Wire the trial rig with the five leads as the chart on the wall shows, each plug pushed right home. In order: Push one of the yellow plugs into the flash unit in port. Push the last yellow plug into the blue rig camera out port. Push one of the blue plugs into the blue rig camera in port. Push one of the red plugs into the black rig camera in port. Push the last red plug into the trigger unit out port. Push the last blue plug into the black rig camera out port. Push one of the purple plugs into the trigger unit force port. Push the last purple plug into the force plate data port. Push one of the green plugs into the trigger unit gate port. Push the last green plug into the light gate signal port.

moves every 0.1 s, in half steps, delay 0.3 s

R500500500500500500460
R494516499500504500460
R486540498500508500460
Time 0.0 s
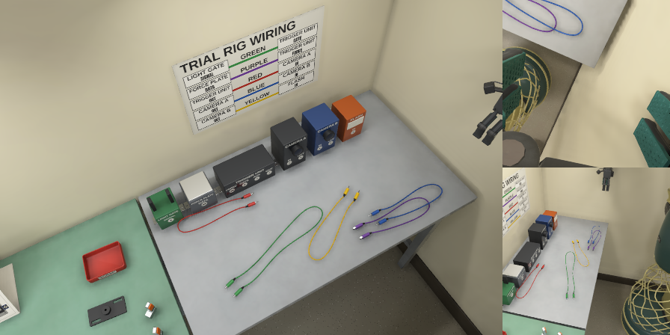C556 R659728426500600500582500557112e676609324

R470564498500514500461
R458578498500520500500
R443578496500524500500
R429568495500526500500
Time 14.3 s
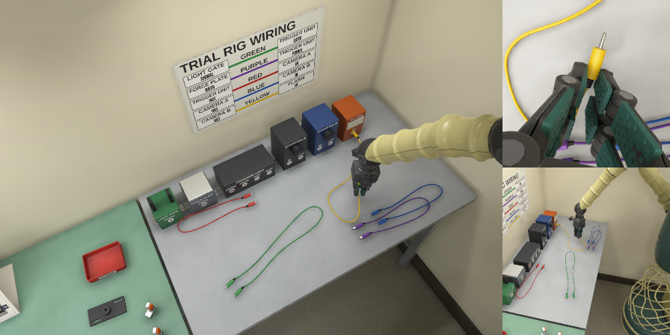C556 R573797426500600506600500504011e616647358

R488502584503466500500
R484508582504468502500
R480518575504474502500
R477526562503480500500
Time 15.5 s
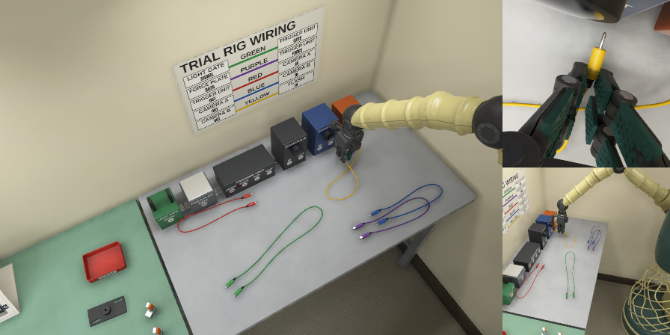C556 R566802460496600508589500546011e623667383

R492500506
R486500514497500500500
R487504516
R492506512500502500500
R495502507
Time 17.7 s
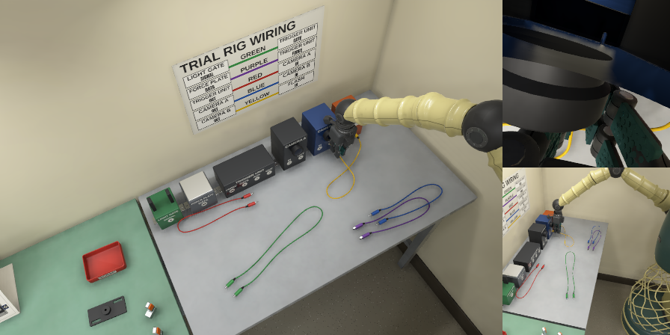C556 R561803467497600505589500546011e621676387

hold
R498500501
R500500497
R502500496
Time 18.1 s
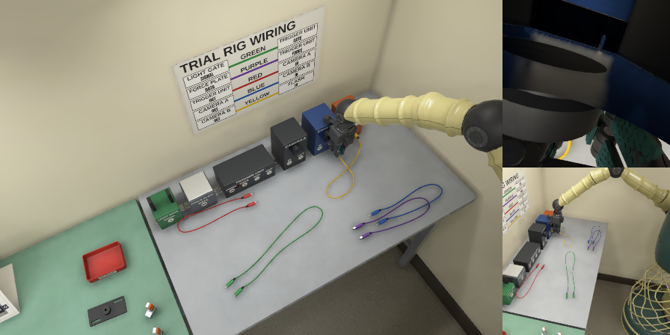C556 R561803468495600507589501546011e621675386

hold
hold
R500502497499500498514
R500502497499500498509
hold
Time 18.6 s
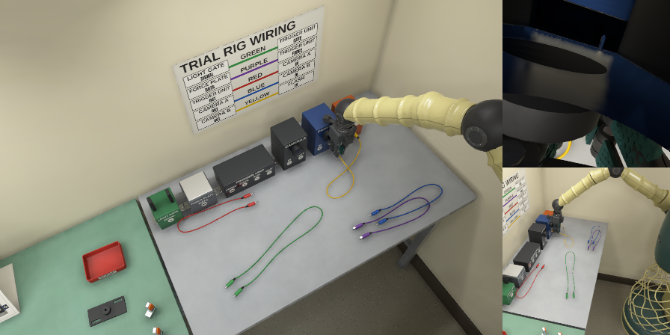C556 R561803468496600507589500546011e621675386

hold
R504488489500498500512
R513468474500494500500
R522458457502484499500
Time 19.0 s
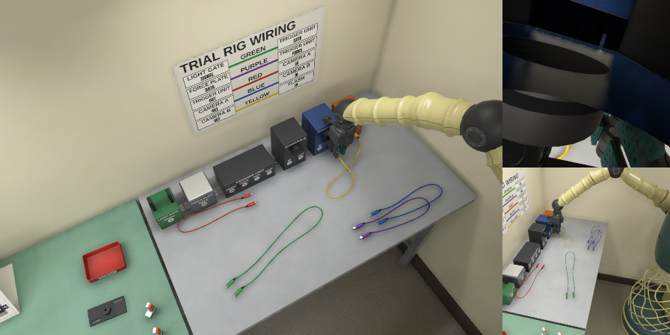C556 R561803468497600506589500546020e621675386

R532466444502474499500
R534480440502466499500
R533488443502464496500
R532494444502464496500
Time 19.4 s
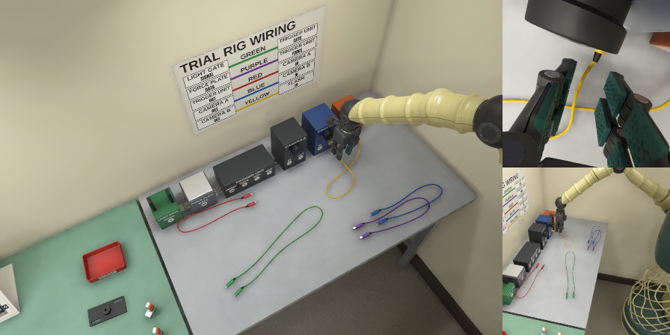C556 R564797461496600507584499554032e624667383

R529496444500464497500
R530498445500464497500
R533500448502466496500
R532500447503466498500
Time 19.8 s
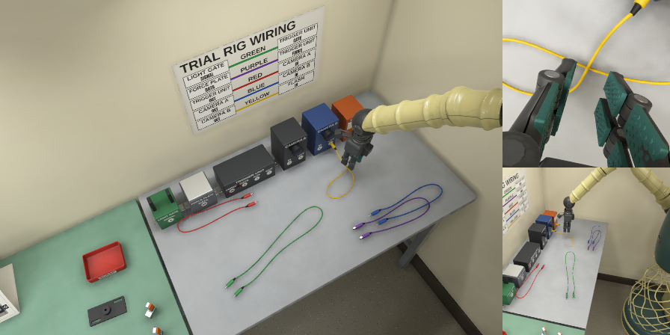C556 R572795446496600508564496577032e633654378

R529498444502464499500
R530498445500464497500
R531500449502466496500
R532500447502466496500
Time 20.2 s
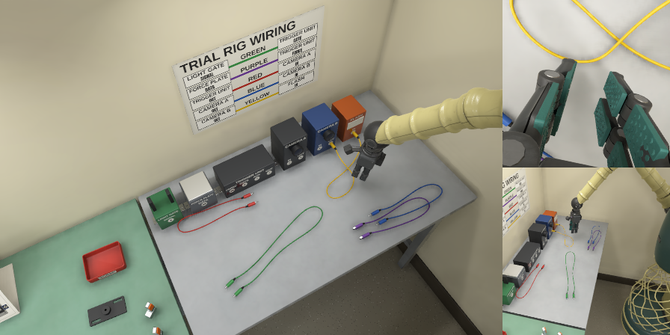C556 R579795436495599509544494590032e638649375

R530498445502466499500
R530500445502464499500
R530500448500464497500
R529500446502466496500
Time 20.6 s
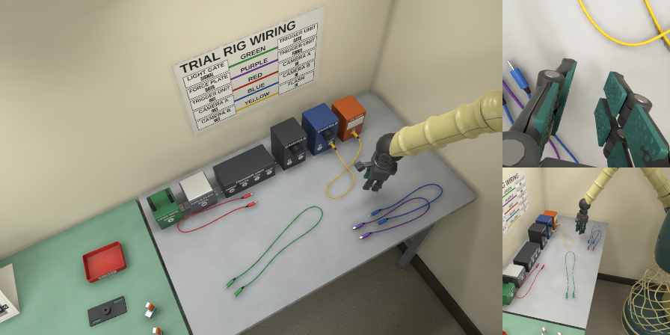C556 R586795422495599510515491599032e646641372

R530498445503466498500
R530500445500464497500
R528504449500464497500
R525514457503466498500
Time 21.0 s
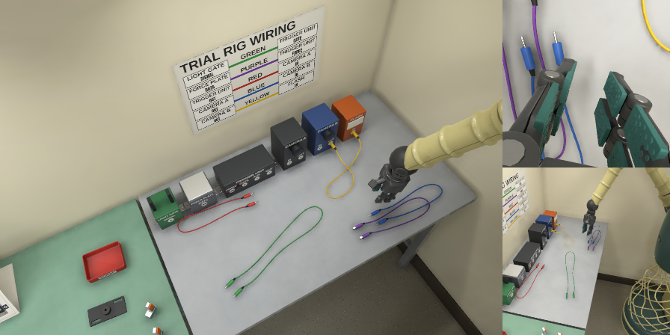C556 R593795410494599511487489599032e650637368

R518522465503470498500
R511526476500476497500
R505528491499482498500
R502524499500488500500
